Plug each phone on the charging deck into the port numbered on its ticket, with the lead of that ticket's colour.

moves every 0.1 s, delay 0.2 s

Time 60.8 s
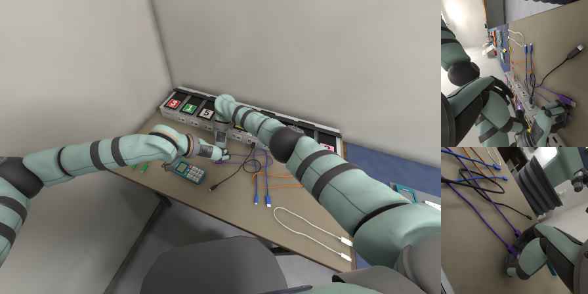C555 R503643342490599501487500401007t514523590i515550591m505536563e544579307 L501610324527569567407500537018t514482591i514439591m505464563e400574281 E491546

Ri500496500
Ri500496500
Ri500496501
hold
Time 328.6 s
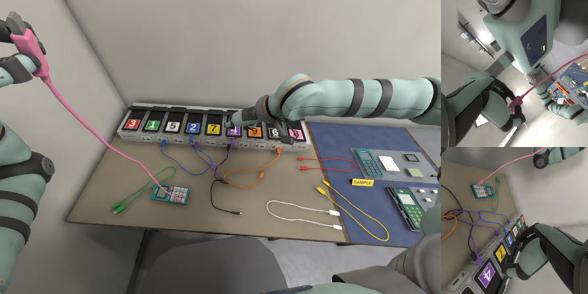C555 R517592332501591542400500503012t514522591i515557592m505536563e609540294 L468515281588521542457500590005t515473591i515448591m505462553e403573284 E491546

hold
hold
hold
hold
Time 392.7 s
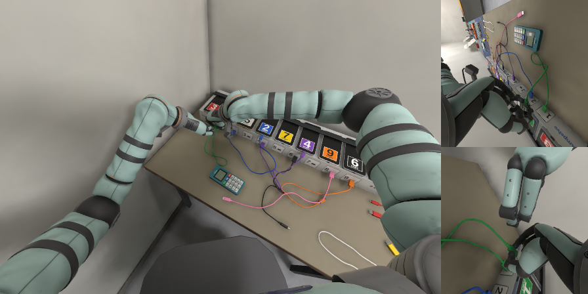C555 R500620360513596523414499551002t515529590i515550591m505537553e579556311 L489609351523564573413480545017t514481591i514439591m505464563e428603273 E491546

R501505511t500503499i500496498 L507512512501501500500e505492508
R500502506 L503507507e502493506
R500500502m500500501
L499499500
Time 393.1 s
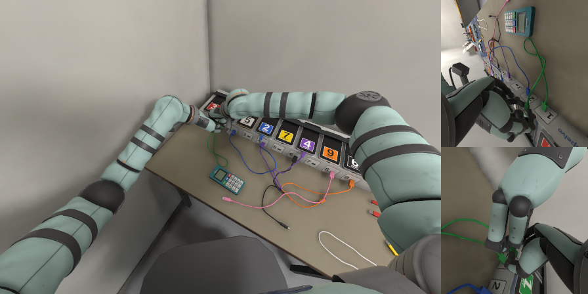C555 R501623367514596522417500556002t515529590i515550591m505537553e576558311 L496616359526563573415479548017t514481591i514439591m505464563e431598279 E491546

hold
hold
hold
hold
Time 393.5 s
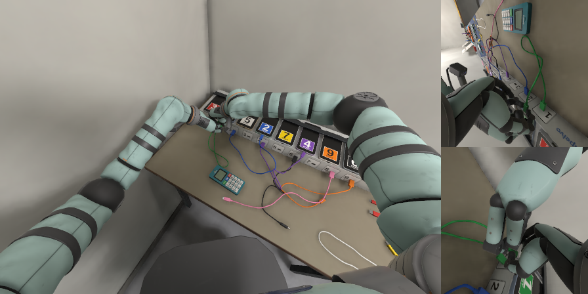C555 R502624368514596523417499555002t515529590i515550592m505537554e576558311 L496617360526563573415479548017t514481591i514439591m505464563e431597279 E491546

L499498498
R499499498
hold
R499498499 L499498499
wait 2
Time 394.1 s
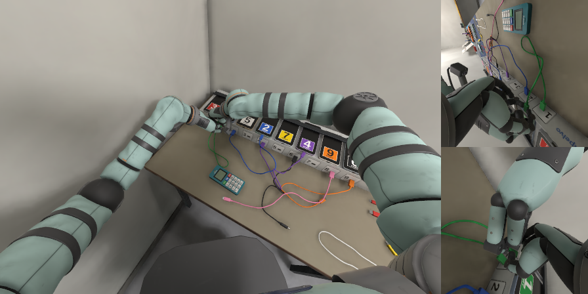C555 R501624368514596523417499555002t515529590i515550592m505537554e576558311 L496617360526563573415479548017t514481591i514439591m505464563e431597279 E491546

hold
R505501500498499502500
R511503502496498504500
R513503503496498505500 L501499499
R512503503497498505500 L502499500499499501500
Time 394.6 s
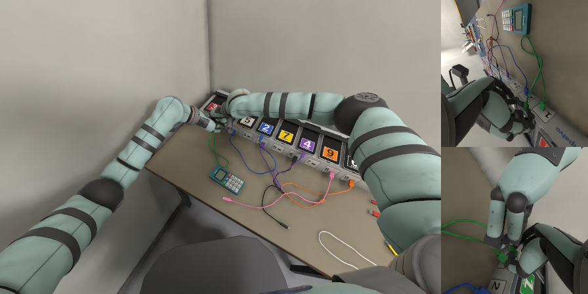C555 R503625368512597521416499555002t515529590i515550591m505537554e576559311 L496617360526563573415479548017t514481591i514439591m505464563e431597279 E491546

R508503503498499504500 L503500501498499502500
R505502504 L503501502497499502500e503490508
R502500503500500500500 L503501503496499502500
R500499501500499499500 L503501503495499502500e504486511
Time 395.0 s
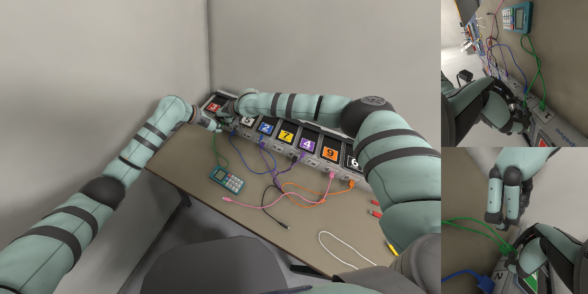C555 R507627370505598517415496553002t515529590i515550591m505537554e580560310 L497618361524565572415479548017t514481591i514439591m505464563e431596280 E491546

R500499499500493499500 L505502503495499503500
R501499499500491500500 L505501504496499503500
R501498499500506500500 L504501503496499502500
R501498499500520500500 L504501502496499502500
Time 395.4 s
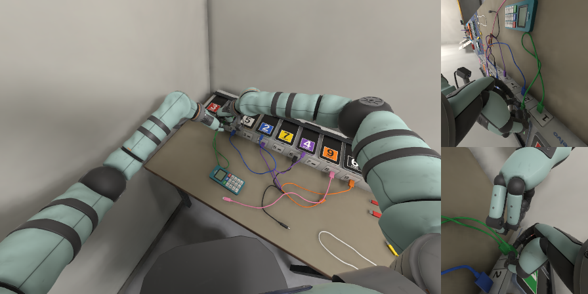C555 R507627371505598517412496547002t515529590i515550591m505537554e580560310 L499619363520571568415479548017t514481591i514439591m505464563e433591284 E491546

R500498499500506500500i501496498 L503500501
R500498499501486500500 L501499500499499501500
L500499500
R501498500500500500500e497497501 L500498499499500500500
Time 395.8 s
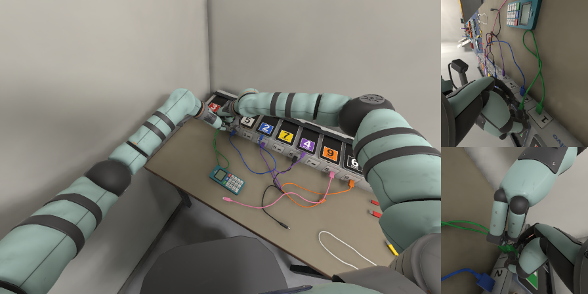C555 R508627371507598516416497554002t515529590i515550592m505537554e579559310 L500621364518574565415479548017t514481591i514439591m505464563e437588287 E491546

R500498500500504500500 L500498499
Rt500504498
Rt500505498i501495498m500500499
Rt500504498i501496498
